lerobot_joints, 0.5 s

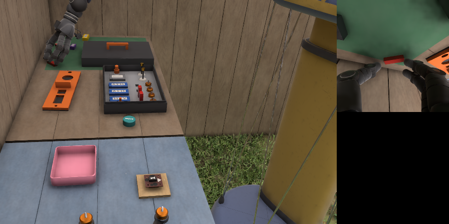R joints 71 74 -121 73 -3 14 5, 738 -781 833, 58 20 -79, -15 98 13, 57, tips 0 -42 177, 15 38 178, -15 37 178. Torso joints 911. Base. Camera 1038 614 1412, -48 -71 -52, -85 52 7
{"j1.pos": 70.5, "j2.pos": 73.9, "j3.pos": -120.5, "j4.pos": 73.4, "j5.pos": -2.9, "j6.pos": 14.1, "j7.pos": 5.3, "grip.pos": 38, "thumb_x.pos": 0.0, "thumb_y.pos": -42.2, "thumb_z.pos": 176.7, "index_x.pos": 15.2, "index_y.pos": 37.7, "index_z.pos": 178.1, "middle_x.pos": -15.2, "middle_y.pos": 37.3, "middle_z.pos": 178.0, "t1.pos": 910.9, "forward.pos": 0.0, "left.pos": 0.0, "turn_left.pos": 0.0}

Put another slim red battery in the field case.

{"j1.pos": 69.6, "j2.pos": 77.4, "j3.pos": -117.8, "j4.pos": 85.4, "j5.pos": -0.6, "j6.pos": -9.9, "j7.pos": 25.2, "grip.pos": 19, "thumb_x.pos": 0.0, "thumb_y.pos": -27.3, "thumb_z.pos": 176.6, "index_x.pos": 15.2, "index_y.pos": 24.7, "index_z.pos": 177.9, "middle_x.pos": -15.2, "middle_y.pos": 24.5, "middle_z.pos": 177.9, "t1.pos": 910.9, "forward.pos": 0.0, "left.pos": -0.1, "turn_left.pos": 0.0}
